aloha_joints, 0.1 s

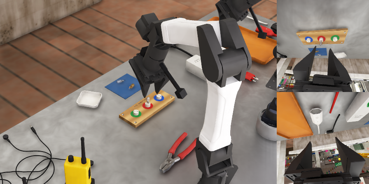R joints -1 -39 139 36 88 1, 301 -299 966, 68 2 -73, 1 100 4, 75. L joints 29 2 112 44 91 1, 347 142 933, 34 -17 -93, 47 88 1, 41. Camera -185 1112 1777, 41 -68 -61, -85 -53 3
[0.511, 0.027, 1.954, 0.772, 1.591, 0.019, 0.55, -0.021, -0.679, 2.432, 0.637, 1.537, 0.020, 1.00]

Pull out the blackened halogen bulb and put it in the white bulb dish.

[0.516, 0.054, 1.954, 0.766, 1.595, 0.015, 0.55, -0.021, -0.679, 2.432, 0.637, 1.537, 0.020, 1.00]
